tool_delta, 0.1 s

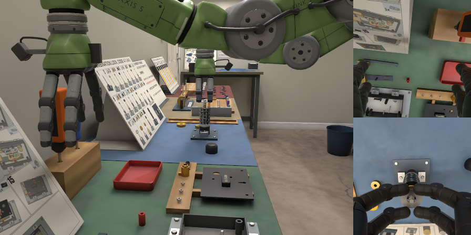R 94 187 1019, 1 100 0, -12 0 -99, 4, tips 19 -10 130, 18 9 130, -18 9 131, -18 -10 131. L -169 129 497, 0 100 0, 4 0 100, 126, tips 18 74 147, 18 -74 147, -18 -74 147, -18 74 147. Base. Camera 306, 0 23 97, 100 1 0

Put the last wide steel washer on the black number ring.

R500500512500500500496t500502499i500496498m500496498r500504498 L500500500 B500500500
